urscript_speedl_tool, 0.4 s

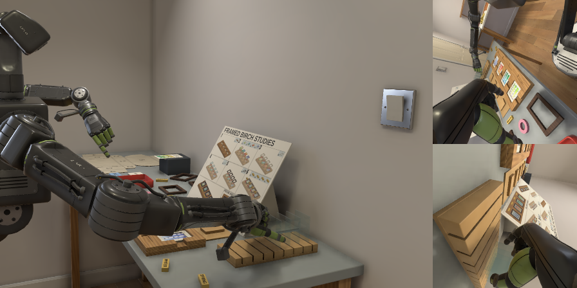R 154 409 1084, 77 50 39, -45 0 89, 42, tips 15 7 125, 15 85 126, 6 44 73, -10 41 65, -21 39 59. L -389 290 1536, 41 90 16, -35 -1 94, 64, tips 15 7 124, 15 -100 125, 6 -44 75, -10 -40 66, -22 -39 59. Base. Camera 461, 0 16 99, 100 -3 0

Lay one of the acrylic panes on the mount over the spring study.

speedl(in_tool([-0.001, 0.000, 0.000, 0.00, 0.00, 0.00]), a=5) # right
rq_move(186) # right
set_thumb([0.000, 0.006, -0.001]) # right
set_index([0.000, -0.006, 0.000]) # right
set_middle([0.000, 0.000, -0.007]) # right
set_ring([0.000, 0.000, -0.005]) # right
set_little([0.000, 0.001, -0.005]) # right
speedl(in_tool([0.000, 0.000, 0.000, 0.00, 0.00, 0.00]), a=5) # left
rq_move(86) # left
set_thumb([0.000, 0.000, 0.000]) # left
set_index([0.000, 0.000, 0.000]) # left
set_middle([0.000, 0.000, 0.000]) # left
set_ring([0.000, 0.000, 0.000]) # left
set_little([0.000, 0.000, 0.000]) # left
set_base([0.000, 0.000, 0.000])
